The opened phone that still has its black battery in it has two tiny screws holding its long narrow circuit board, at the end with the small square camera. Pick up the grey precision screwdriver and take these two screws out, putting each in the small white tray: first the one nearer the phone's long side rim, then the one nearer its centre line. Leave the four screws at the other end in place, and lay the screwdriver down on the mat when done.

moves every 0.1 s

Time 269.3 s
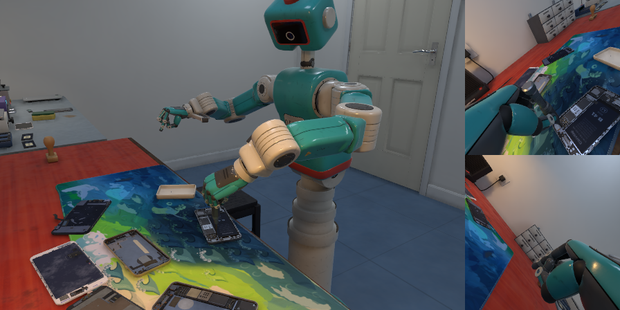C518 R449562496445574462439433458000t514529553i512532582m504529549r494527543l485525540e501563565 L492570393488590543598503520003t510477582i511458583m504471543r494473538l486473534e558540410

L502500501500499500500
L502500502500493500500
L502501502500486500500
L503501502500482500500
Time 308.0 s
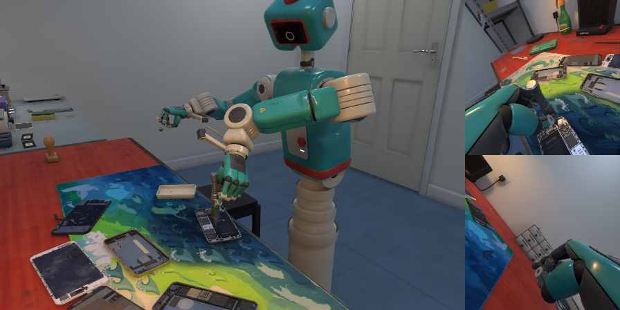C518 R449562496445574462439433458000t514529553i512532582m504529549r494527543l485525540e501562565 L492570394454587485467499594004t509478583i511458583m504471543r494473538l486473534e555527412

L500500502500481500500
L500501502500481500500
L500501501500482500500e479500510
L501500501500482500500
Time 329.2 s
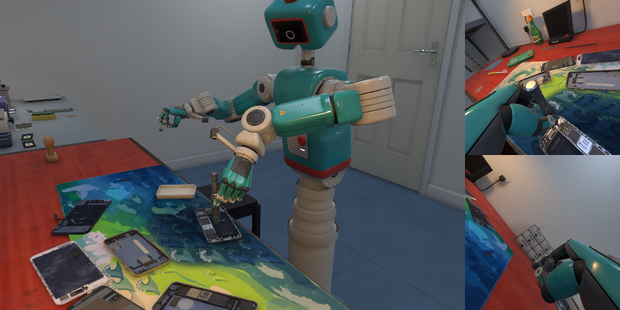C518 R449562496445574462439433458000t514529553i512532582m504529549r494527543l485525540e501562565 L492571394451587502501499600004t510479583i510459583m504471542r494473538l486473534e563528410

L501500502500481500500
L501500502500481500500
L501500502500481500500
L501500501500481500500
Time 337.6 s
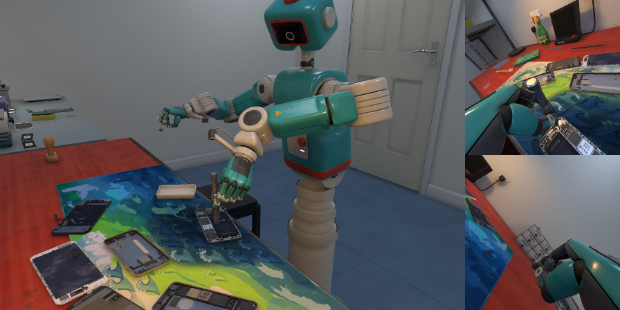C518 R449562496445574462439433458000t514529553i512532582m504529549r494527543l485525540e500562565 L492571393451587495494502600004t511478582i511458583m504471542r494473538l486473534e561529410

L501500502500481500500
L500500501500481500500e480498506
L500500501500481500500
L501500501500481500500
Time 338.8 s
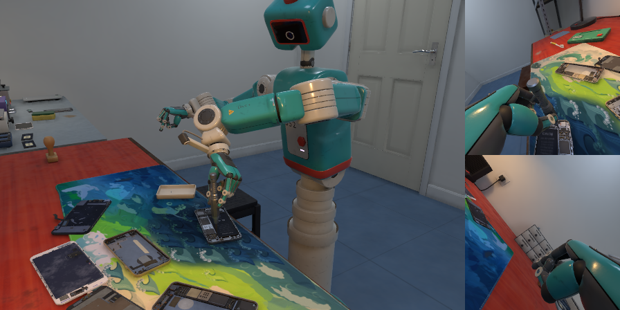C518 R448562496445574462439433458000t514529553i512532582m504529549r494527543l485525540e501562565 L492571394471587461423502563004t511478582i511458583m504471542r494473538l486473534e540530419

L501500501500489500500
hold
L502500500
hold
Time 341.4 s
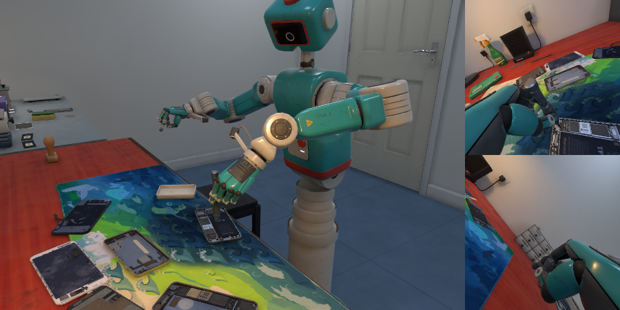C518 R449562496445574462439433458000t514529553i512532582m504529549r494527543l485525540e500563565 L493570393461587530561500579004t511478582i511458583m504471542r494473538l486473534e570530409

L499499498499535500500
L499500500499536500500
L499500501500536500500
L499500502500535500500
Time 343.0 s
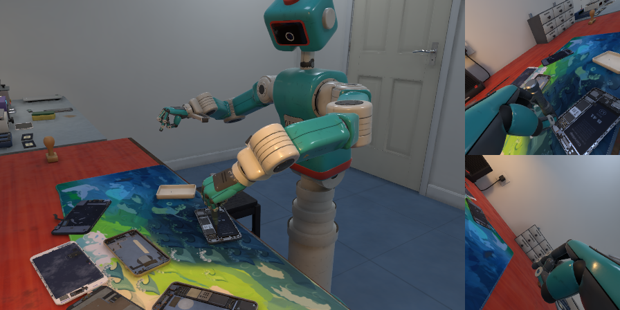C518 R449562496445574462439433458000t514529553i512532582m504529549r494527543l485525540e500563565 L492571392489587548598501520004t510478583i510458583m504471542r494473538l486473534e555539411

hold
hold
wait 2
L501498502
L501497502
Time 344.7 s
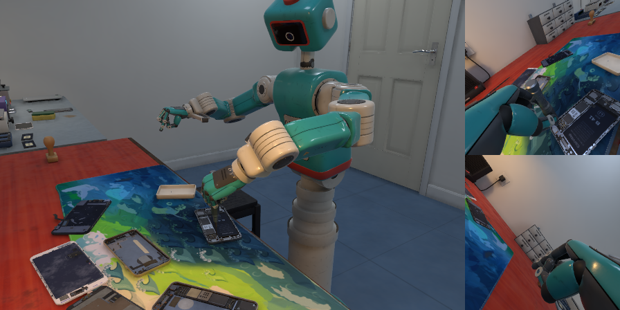C518 R449562496445574462439433458000t514529553i512532582m504529549r494527543l485525540e500563565 L492570393489587548598501520004t510478583i510459583m504471542r494473538l486473534e556538411

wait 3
L501500502
hold
hold
L501500502
L501501502
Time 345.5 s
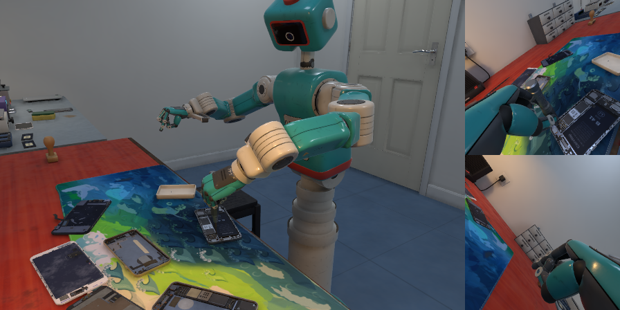C518 R449562496445574462439433458000t514529553i512532582m504529549r494527543l485525540e500563565 L492570393489587548598501520004t510478583i510459583m504471542r494473538l486473534e555538411

L501502502
hold
hold
L502500501
hold
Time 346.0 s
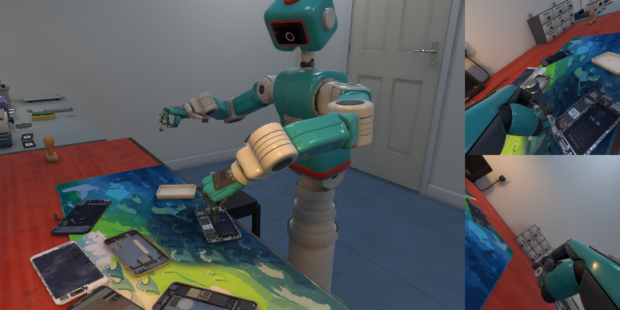C518 R449562496445574462439433458000t514529553i512532582m504529549r494527543l485525540e500563565 L491570393489587548598501520004t510478583i510459583m504471542r494473538l486473534e555539411

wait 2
L502498502
L502497502
L501497501
L501498500
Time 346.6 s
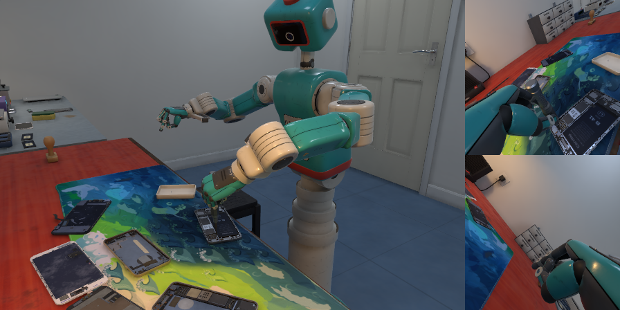C518 R449562496445574462439433458000t514529553i512532582m504529549r494527543l485525540e500563565 L492570393489587548598501520004t510479583i510459583m504471542r494473538l486473534e555538411

L502500501
L502501502
L502501502
hold
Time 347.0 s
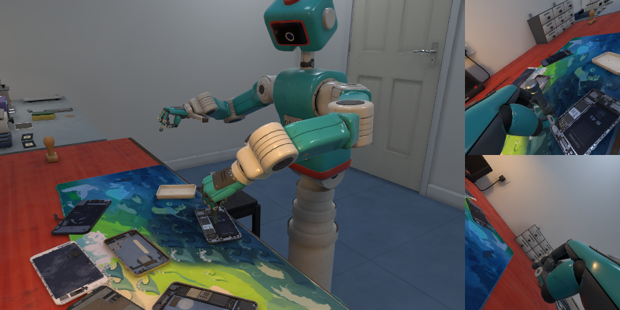C518 R449562496445574462439433458000t514529553i512532582m504529549r494527543l485525540e500563565 L492570393489587548598501520004t510478583i510459583m504471542r494473538l486473534e555539411

L501500501
hold
hold
L502500502
hold
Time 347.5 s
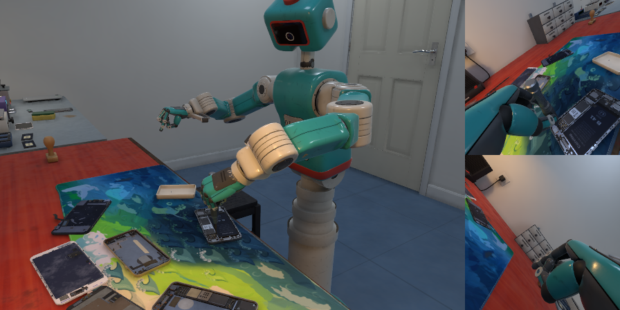C518 R449562496445574462439433458000t514529553i512532582m504529549r494527543l485525540e500563565 L491570393489587548598501520004t510478583i510459583m504471542r494473538l486473534e555539411

Lt499489497i502511496
hold
hold
hold
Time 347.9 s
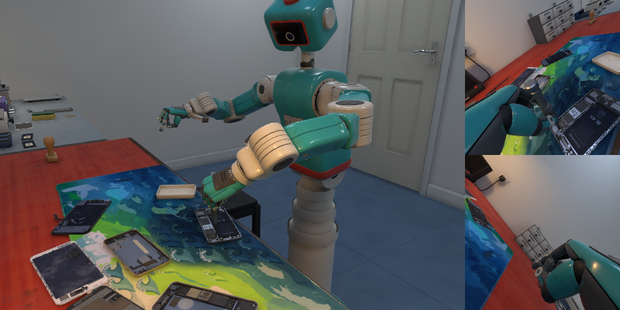C518 R449562496445574462439433458000t514529553i512532582m504529549r494527543l485525540e500563565 L492570393489587548598501520004t509479583i510459583m504471542r494473538l486473534e555539411

hold
L502500501500493500500
L502500501500485500500
L503500502500481500500e519491495
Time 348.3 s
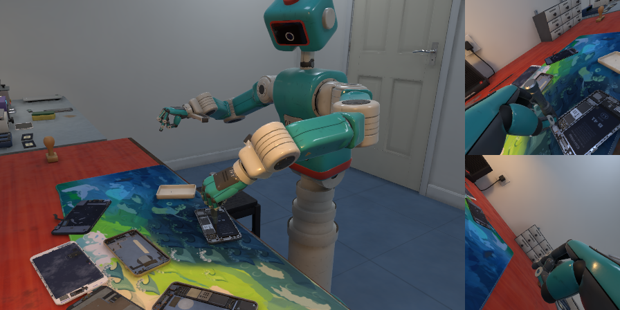C518 R449562496445574462439433458000t514529553i512532582m504529549r494527543l485525540e500563565 L492570393485587547596501529004t509479583i510459583m504471542r494473538l486473534e559538410

L503500502500481501500
L503500502500481501500
L502500502500481500500
L501500501500481500500
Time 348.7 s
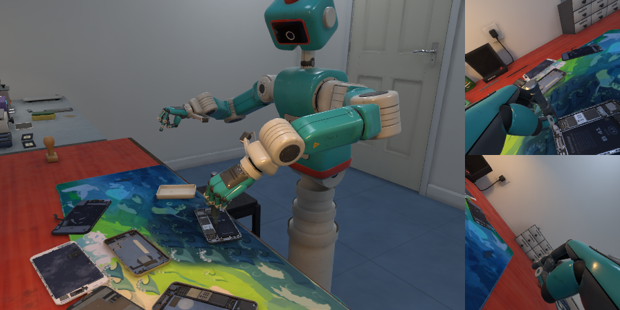C518 R449562496445574462439433458000t514529553i512532582m504529549r494527543l485525540e501562565 L492570393472587541584501555004t509479583i510459583m504471542r494473538l486473534e566534409

L502500501500482501500t501489497
L502500502500482501500
L502500502500481500500e503493501
L502500502500481500500
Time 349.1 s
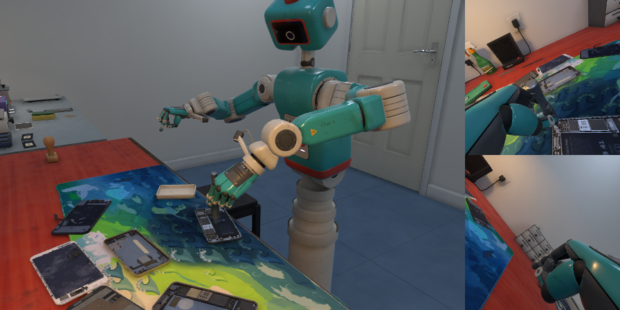C518 R449562496445574462439433458000t514529553i512532582m504529549r494527543l485525540e501562565 L492570393463587533569502572004t510479583i511459583m504471542r494473538l486473534e569530409

L502500502500481501500
L501500502499481501500
L501500502499481500500
L501500501500481500500
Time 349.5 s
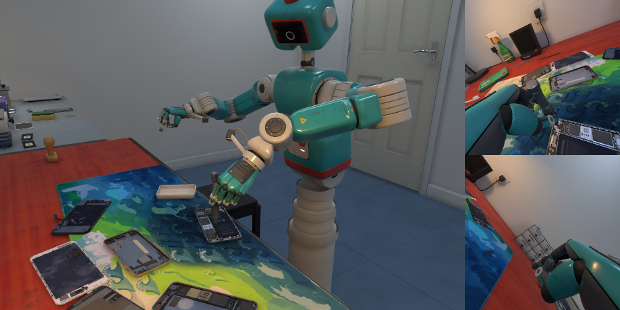C518 R449562496445574462439433458000t514529553i512532582m504529549r494527543l485525540e501562565 L492570393455587521547503588004t510479583i511459583m504471542r494473538l486473534e569529409

L501500501500481500500
L501500502500481501500
L501500502500481501500
L501500502500481500500
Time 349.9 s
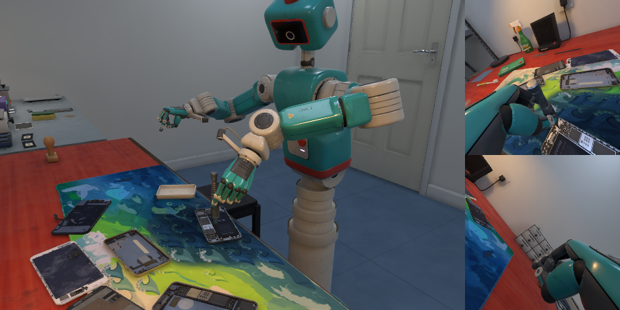C518 R449562496445574462439433458000t514529553i512532582m504529549r494527543l485525540e501562565 L492571393450587506518503598004t510479583i511459583m504471542r494473538l486473534e566529409

L501500501500481500500
L501500501500481500500e482497504
L501500502500481500500
L501500502499482500500
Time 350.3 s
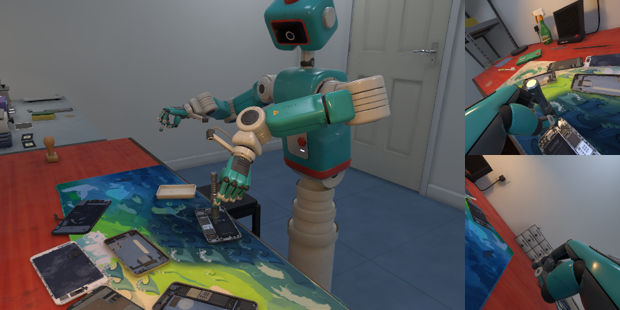C518 R449563496445574462439433458000t514529553i512532582m504529549r494527543l485525540e501562565 L492571393451587493490503599004t510479583i511459583m504471542r494473538l486473534e559528411

L501500501500482500500
L501500501500481500500
L500500501500481500500t501488496i501510497e480498508
L500500502500482500500
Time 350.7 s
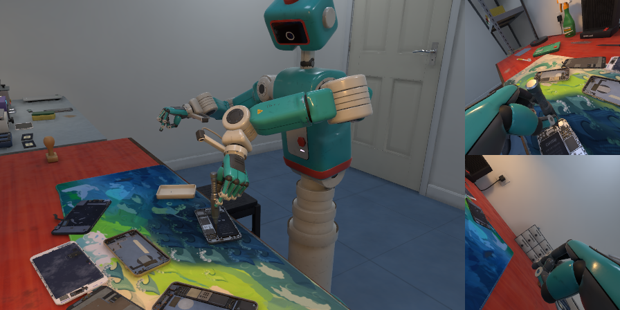C518 R449562496445574462439433458000t514529553i512532582m504529549r494527543l485525540e500562565 L492571393454587481467503594004t510479583i511459583m504471542r494473538l486473534e552528413

L501500501500482500500
L501500501500481500500
L501500501500481500500
L501500501500482500500
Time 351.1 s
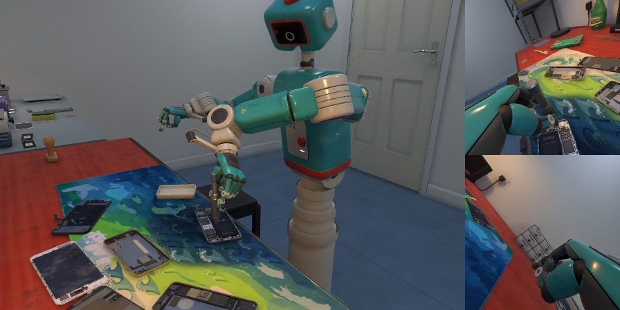C518 R449562496445574462439433458000t514529553i512532582m504529549r494527543l485525540e500563565 L492571394462587468440503580004t510478583i510458583m504471542r494473538l486473534e545529416

L500500501500482500500
L500500501500481500500
L501500501500482500500
L501500500500489501500
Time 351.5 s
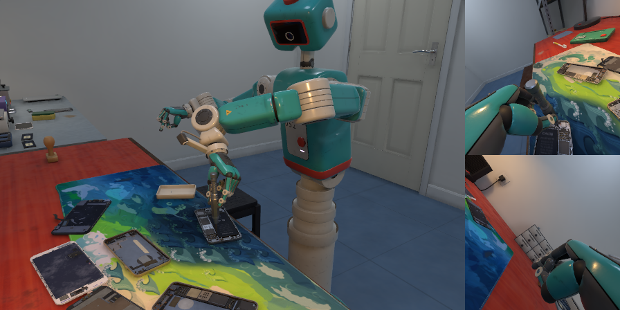C518 R448562496445574462439433458000t514529553i512532582m504529549r494527543l485525540e500562565 L492571394472587459421503561004t510478583i510458583m504471542r494473538l486473534e538531421

hold
L502500500
hold
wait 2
L502499500
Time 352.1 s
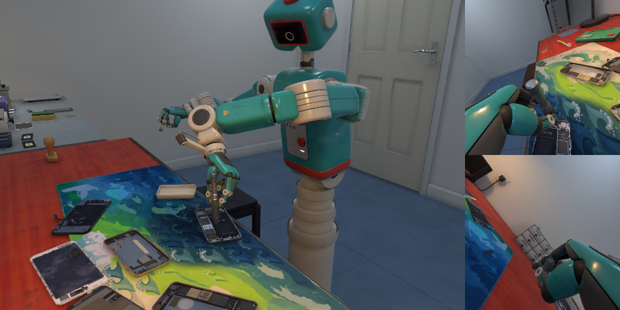C518 R448562497445574462439433458000t514529553i512532582m504529549r494527543l485525540e500562565 L492571394473587458419503558004t510478583i510458583m504471542r494473538l486473534e537531421

L502498500
L502498500
L502497500
L502497500500502500500
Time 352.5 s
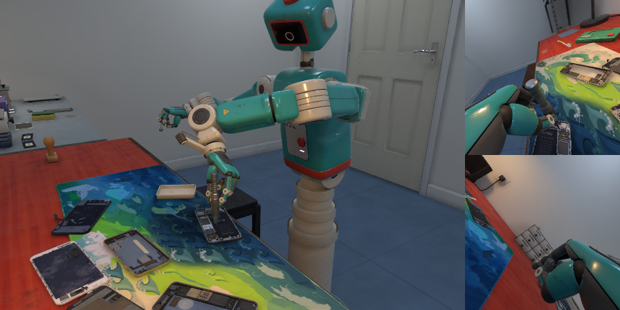C518 R448562496445574462439433458000t514529553i512532582m504529549r494527543l485525540e500562565 L492570394473587458419503558004t510478583i510458583m504471542r494473538l486473534e538531421

L502497500500514500500e510494494
L503498500500527500500
L504499500500534500500
L504499499500535500500
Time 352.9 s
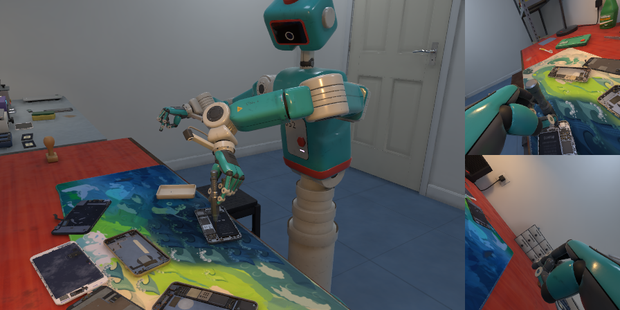C518 R449562496445574462439433458000t514529553i512532582m504529549r494527543l485525540e501562565 L492569394461587469442503581004t510478583i510458583m504471542r494473538l486473534e546528416

L503499499500536500500e530496487
L503499499500536500500
L503499499500535500500
L502500498500535500500
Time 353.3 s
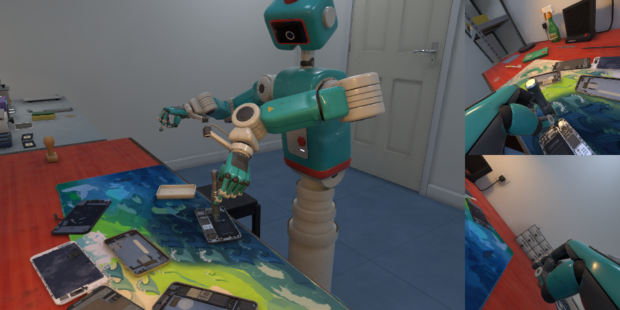C518 R449562496445574462439433458000t514529553i512532582m504529549r494527543l485525540e501562565 L492569394451587492490503599004t510478583i510458583m504471542r494473538l486473534e560527411

L501500498501535500500
L502500498501535500500
L502500499501535500500
L501500499500535500500e507500500
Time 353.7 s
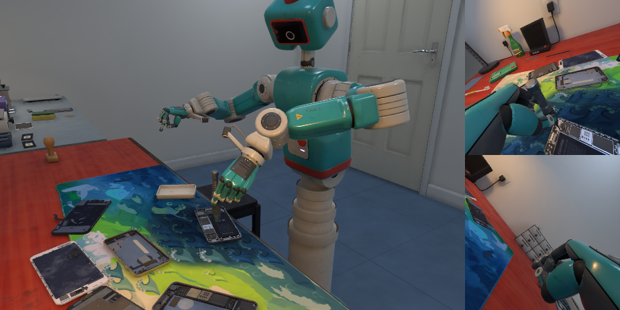C518 R449562496445574462439433458000t514529553i512532582m504529549r494527543l485525540e501562565 L493570394454587519540502592004t510478583i510458583m504471542r494473538l486473534e569530409

L500499498500534500500
L499498498500533500500
L499499499500533500500
L500500500500535500500
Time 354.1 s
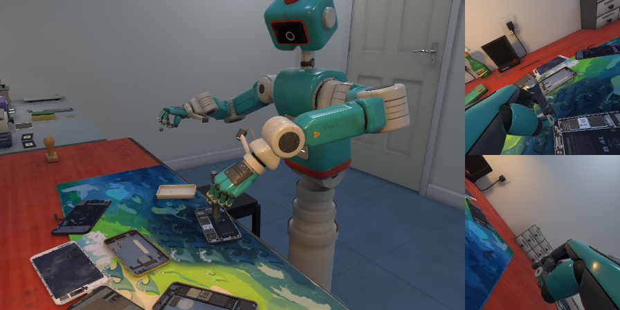C518 R449562496445574462439433458000t514529553i512532582m504529549r494527543l485525540e500562565 L492570393468587538578501563004t510478583i510458583m504471542r494473538l486473534e568532409

L500500500500536500500
L499500501501536501500
L500500502501525501500
L501499503500511501500
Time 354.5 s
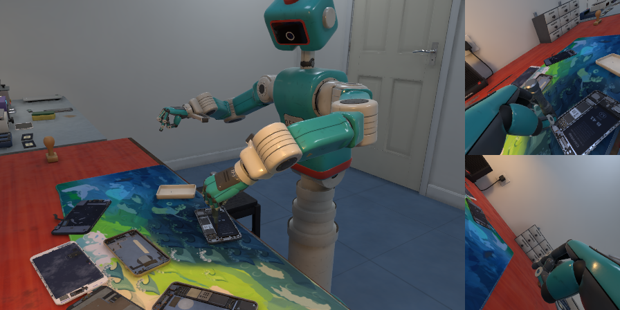C518 R448563496445574462439433458000t514529553i512532582m504529549r494527543l485525540e501562565 L492570392488586550598501522004t510478583i510458583m504471542r494473538l486473534e556538410

hold
hold
hold
L500499501
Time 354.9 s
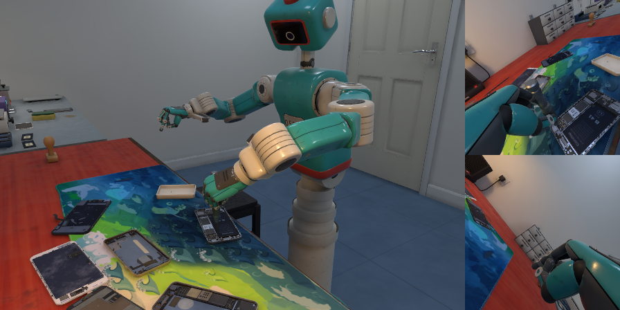C518 R449562496445574462439433458000t514529553i512532582m504529549r494527543l485525540e501562565 L492570393489586549598502520004t510478583i510458583m504471542r494473538l486473534e555538411

L499499501500500501500
hold
hold
hold
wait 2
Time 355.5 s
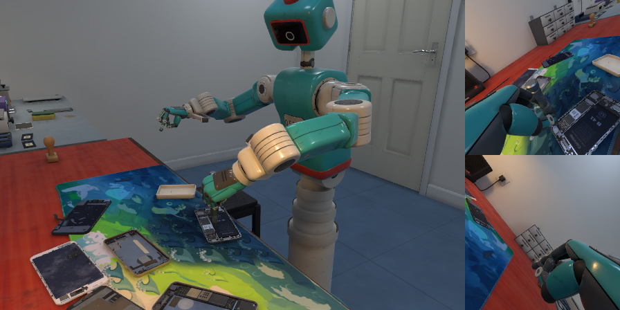C518 R449562496445574462439433458000t514529553i512532582m504529549r494527543l485525540e501562565 L492570392488586549598502520004t510478583i510458583m504471542r494473538l486473534e555538411

L502499503
L503499503
hold
L502500502
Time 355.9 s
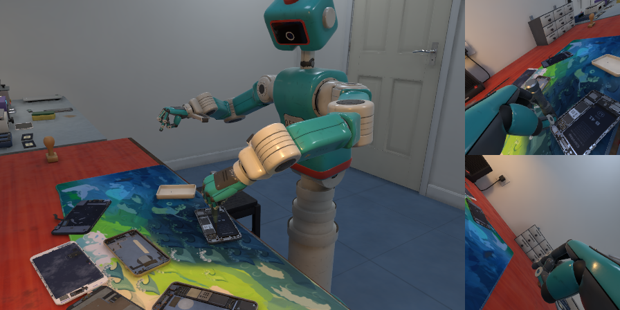C518 R449562496445574462439433458000t514529553i512532582m504529549r494527543l485525540e501562565 L492570393488586549598502520004t510478583i510458583m504471542r494473538l486473534e555538411

L501501502
L501502502
L502501502
hold
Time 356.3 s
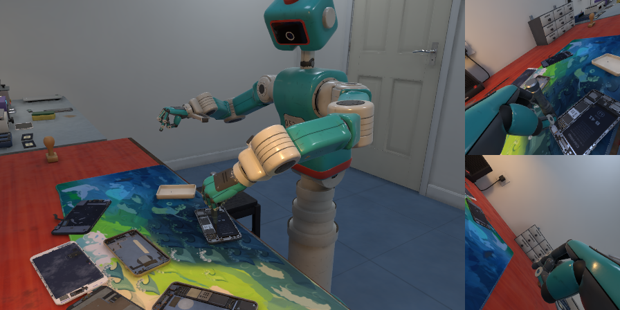C518 R449562496445574462439433458000t514529553i512532582m504529549r494527543l485525540e501562565 L492570393488586549598503520004t510478583i510458583m504471542r494473538l486473534e556539411

hold
hold
hold
L502500501500492500500
L502500502500484501500
